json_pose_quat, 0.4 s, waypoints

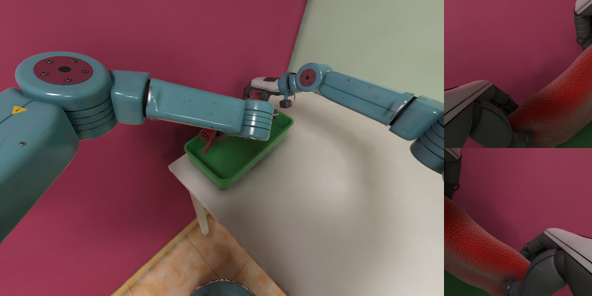R 684 -101 915, 16 27 -95, 69 65 30, 20, tips 16 29 125, 21 64 126, 4 64 125. L 564 23 915, 28 14 -95, -69 -66 -30, 19, tips 14 -31 124, 21 -64 125, 4 -65 125. Base. Head 0 50. Camera 172 0 1293, 64 0 -77, 0 -100 0
{"right": {"position": [0.684, -0.101, 0.915], "rotation": [0.022, 0.385, 0.909, 0.156], "gripper": 0.020, "thumb": [0.016, 0.029, 0.125], "index": [0.021, 0.064, 0.126], "middle": [0.004, 0.064, 0.125]}, "left": {"position": [0.564, 0.023, 0.915], "rotation": [0.121, -0.905, 0.396, -0.102], "gripper": 0.019, "thumb": [0.014, -0.031, 0.124], "index": [0.021, -0.064, 0.125], "middle": [0.004, -0.065, 0.125]}, "base": [0.000, 0.000, 0.000], "head": [-0.002, 0.872]}

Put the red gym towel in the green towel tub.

{"right": {"position": [0.683, -0.101, 0.887], "rotation": [0.033, 0.383, 0.905, 0.184], "gripper": 0.016, "thumb": [0.015, 0.032, 0.124], "index": [0.021, 0.061, 0.125], "middle": [0.004, 0.063, 0.125]}, "left": {"position": [0.564, 0.023, 0.887], "rotation": [0.150, -0.899, 0.396, -0.114], "gripper": 0.003, "thumb": [0.016, -0.035, 0.123], "index": [0.021, -0.060, 0.124], "middle": [0.004, -0.064, 0.125]}}
